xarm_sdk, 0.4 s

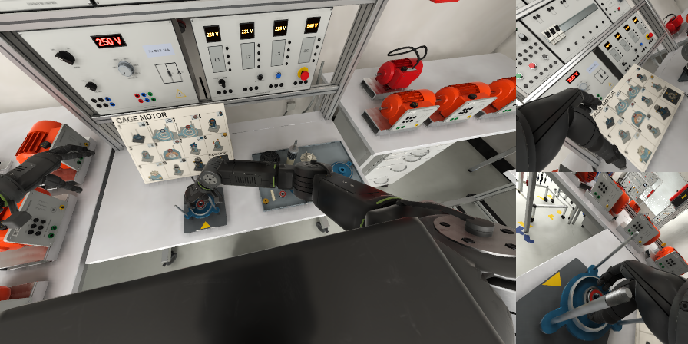R 390 162 77, 0 0 -100, -7 100 0, 38, tips 12 14 105, 20 64 105, 5 64 105, -9 34 54, -18 33 49. L 429 382 337, 38 -18 -91, -82 38 -42, 81, tips 13 10 103, 18 -89 104, 3 -90 105, -11 -90 102, -24 -88 86. Base. Camera 118 -11 719, 49 -10 -86, -20 -98 0
right.set_servo_cartesian([390.5, 161.9, 77.1, -179.9, -0.2, -175.8])
right.set_gripper_position(401)
right.move_thumb(12.1, 13.8, 104.8)
right.move_index(19.9, 64.5, 105.3)
right.move_middle(5.1, 64.3, 105.2)
right.move_ring(-8.5, 33.9, 53.5)
right.move_little(-17.9, 32.8, 48.6)
left.set_servo_cartesian([429.5, 382.0, 337.1, -155.2, -0.1, -114.8])
left.set_gripper_position(850)
left.move_thumb(12.7, 10.3, 103.3)
left.move_index(17.7, -89.0, 104.3)
left.move_middle(3.3, -89.5, 105.3)
left.move_ring(-10.6, -90.1, 102.1)
left.move_little(-23.6, -87.9, 85.7)
base.move(0.0, 0.0, 0.0)

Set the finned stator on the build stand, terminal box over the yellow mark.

right.set_servo_cartesian([390.0, 161.1, 103.4, -180.0, -0.1, -175.9])
right.set_gripper_position(407)
right.move_thumb(12.2, 13.7, 104.8)
right.move_index(19.8, 64.6, 105.3)
right.move_middle(5.1, 64.4, 105.2)
right.move_ring(-8.5, 33.7, 55.0)
right.move_little(-17.9, 32.8, 49.6)
left.set_servo_cartesian([429.5, 381.9, 337.1, -155.3, 0.0, -114.7])
left.move_thumb(12.6, 10.3, 103.3)
base.move(-0.2, 0.1, 0.0)
